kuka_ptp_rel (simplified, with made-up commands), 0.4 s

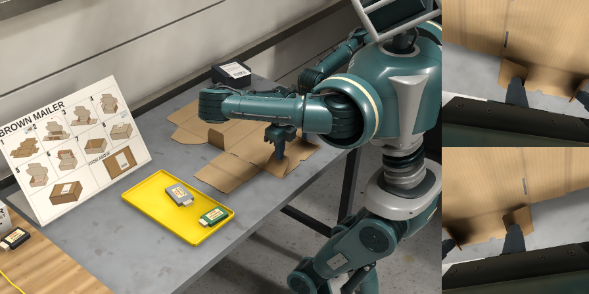R joints 69 30 -94 121 66 -87 92, 316 -67 52, 0 0 -100, 0 -100 0, 0. L joints 88 29 -114 123 74 -71 97, 315 82 53, 0 0 -100, 0 -100 0, 0. Torso joints 409. Base. Camera -489 1277 1120, 54 -61 -59, -76 -65 -1

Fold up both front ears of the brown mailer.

R: PTP_REL {A1 3.69, A2 7.79, A3 4.21, A4 -3.14, A5 6.15, A6 -0.07, A7 -11.66}
R: GRIP(0.3)
L: PTP_REL {A1 4.29, A2 8.70, A3 1.83, A4 -3.74, A5 6.80, A6 -1.02, A7 -14.32}
SET_torso({t1 1.2})
